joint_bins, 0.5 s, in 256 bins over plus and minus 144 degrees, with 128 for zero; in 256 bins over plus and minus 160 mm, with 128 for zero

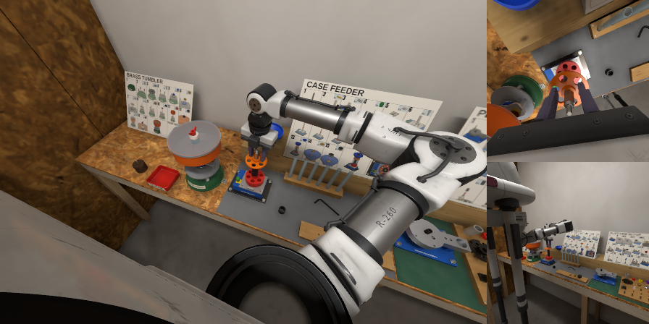R joints 39 102 -89 115 101 -86 84, 661 142 193, 0 0 -100, -16 -99 0, 38. Torso joints 664. Base. Camera 242 29 669, 60 24 -77, 37 -93 0

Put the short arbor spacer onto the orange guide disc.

131 131 134 126 134 124 124 88 128 128 128 128
